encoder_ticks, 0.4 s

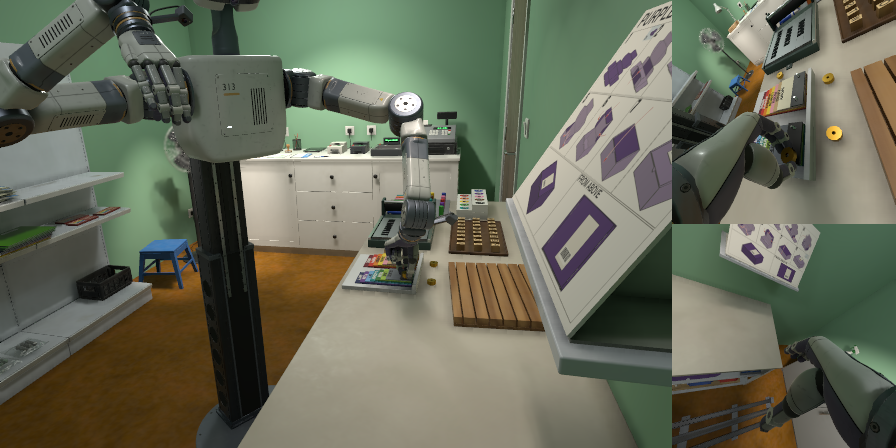R joints 73 72 -37 124 -101 99 -136, 457 -326 524, 0 0 -100, 100 0 0, 96, tips 15 -12 123, 21 106 124, 4 106 125, -13 107 122, -28 104 102. L joints 76 26 -126 69 -75 81 15, 458 266 55, 0 0 -100, 90 -43 0, 18, tips 16 -30 124, 24 -63 125, 6 -63 125, -10 -43 56, -22 -42 51. Torso joints 916. Base. Camera 1233 -605 559, -74 60 -29, 64 77 -5
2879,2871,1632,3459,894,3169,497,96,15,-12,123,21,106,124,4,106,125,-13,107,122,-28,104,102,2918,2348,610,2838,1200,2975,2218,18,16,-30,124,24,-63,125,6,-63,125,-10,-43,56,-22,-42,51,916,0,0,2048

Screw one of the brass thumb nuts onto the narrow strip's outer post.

2881,2870,1633,3457,895,3171,496,96,15,-12,123,21,106,124,4,106,125,-13,107,122,-28,104,102,2916,2350,619,2954,972,3006,2084,4,16,-42,121,22,-58,123,6,-57,122,-10,-42,56,-22,-41,52,914,0,0,2048
